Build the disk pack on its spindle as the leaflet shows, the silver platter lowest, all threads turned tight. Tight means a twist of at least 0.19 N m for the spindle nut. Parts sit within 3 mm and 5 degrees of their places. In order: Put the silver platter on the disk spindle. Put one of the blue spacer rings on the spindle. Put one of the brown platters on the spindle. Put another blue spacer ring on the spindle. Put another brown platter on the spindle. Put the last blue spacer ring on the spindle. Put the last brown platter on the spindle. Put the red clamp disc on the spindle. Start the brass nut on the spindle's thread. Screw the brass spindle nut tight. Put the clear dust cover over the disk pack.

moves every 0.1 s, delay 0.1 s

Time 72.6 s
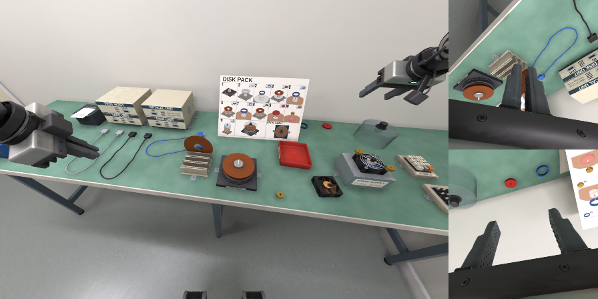C546 R626556367512580559402500521064e623533265 L419567312518591537452475584007e372528230 E500546

L459484470485497495500e501504483
L467487476487497496500e501503490
L476491483491498497500
R500500500 L487496491495499499500
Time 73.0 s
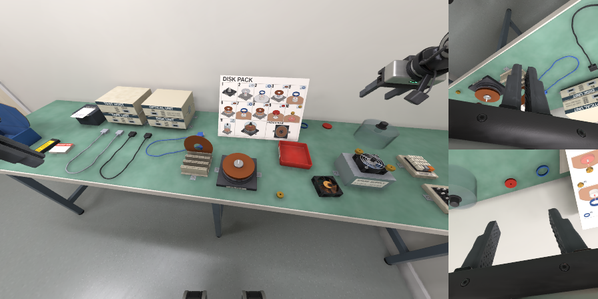C546 R626556367512580559402500521064e624533265 L402560300524595520447495585007e372528222 E500546

hold
hold
hold
hold
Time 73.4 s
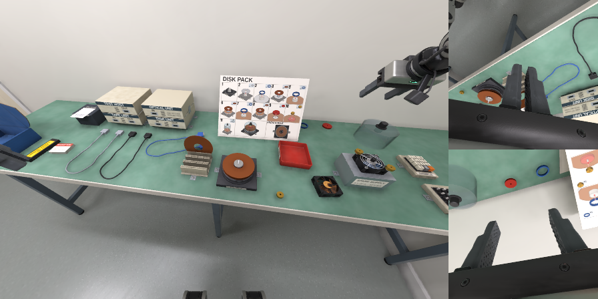C546 R626556367512580559402500521064e623533265 L399558298525595517447500584007e372528221 E500546

hold
B500500495
B500500486
B500500475
R501500499 L501500501 B500500465
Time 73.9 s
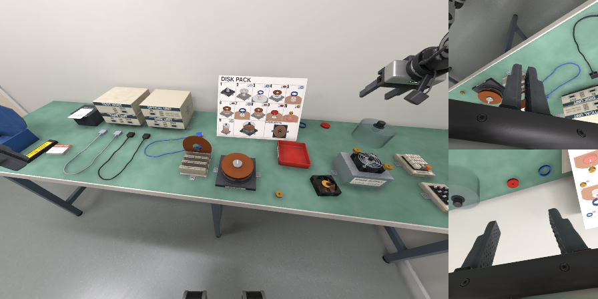C546 R626556366512580559402500521064e624533265 L399559298525595516447500584007e373528221 E500546

B500500455
R501500499 B500500446
B500500439
R501500500 B500500433
